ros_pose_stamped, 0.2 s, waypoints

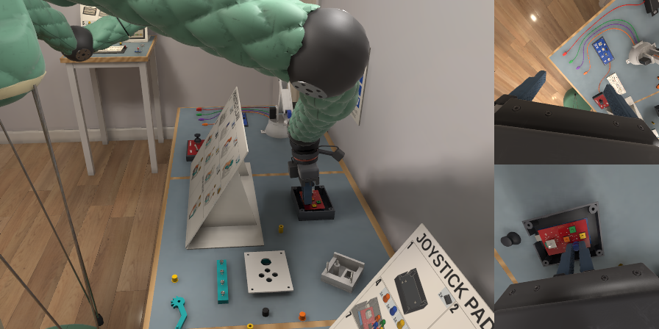R 649 -469 842, 8 -7 -99, -65 -76 0, 11. L 905 236 1119, 2 1 -100, 0 -100 -1, 110. Base. Camera -167 -1056 1503, 61 62 -49, 71 -70 0
right_pose: {position: {x: 0.6489, y: -0.4685, z: 0.8419}, orientation: {x: 0.938, y: -0.343, z: 0.050, w: 0.017}}
right_gripper: {position: 0.0110}
left_pose: {position: {x: 0.9054, y: 0.2359, z: 1.1194}, orientation: {x: -1.000, y: 0.001, z: -0.008, w: 0.003}}
left_gripper: {position: 0.1100}
base: {forward: 0.0000, left: 0.0000, turn_left: 0.000}

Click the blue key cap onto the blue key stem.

right_pose: {position: {x: 0.6473, y: -0.4684, z: 0.8348}, orientation: {x: 0.936, y: -0.343, z: 0.074, w: 0.016}}
right_gripper: {position: 0.0000}
left_pose: {position: {x: 0.9053, y: 0.2361, z: 1.1193}, orientation: {x: -1.000, y: 0.001, z: -0.008, w: 0.003}}
